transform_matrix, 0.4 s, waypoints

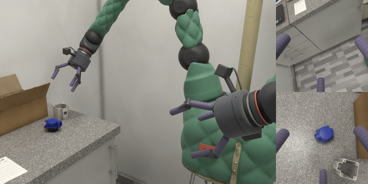R 276 -633 1056, 69 -7 -73, 40 -80 45, 102. L 511 0 1135, -8 -85 -52, -100 6 5, 102. Camera 1025 197 1404, -80 -51 -33, -54 84 1
right matrix: 0.609 0.399 0.685 0.276 0.600 -0.797 -0.069 -0.633 0.518 0.454 -0.725 1.056; gripper: 0.102
left matrix: 0.010 -0.997 -0.078 0.511 -0.526 0.061 -0.848 0.000 0.851 0.050 -0.524 1.135; gripper: 0.102

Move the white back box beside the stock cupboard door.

right matrix: 0.748 0.610 0.262 0.246 0.662 -0.714 -0.229 -0.672 0.048 0.344 -0.938 1.001
left matrix: -0.012 -0.990 -0.140 0.483 -0.570 0.122 -0.812 -0.055 0.821 0.070 -0.566 1.128
